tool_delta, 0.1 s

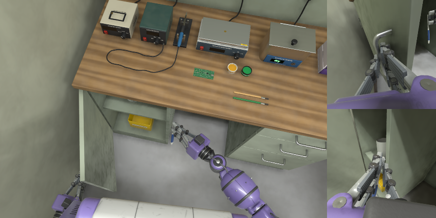R 66 1087 348, -69 16 71, 72 23 65, 9. L -338 1062 132, 25 26 93, 97 1 -26, 9. Camera 1244, 0 93 38, 100 0 0

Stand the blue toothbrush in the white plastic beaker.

R515476519486502510491 L500500500500500501491
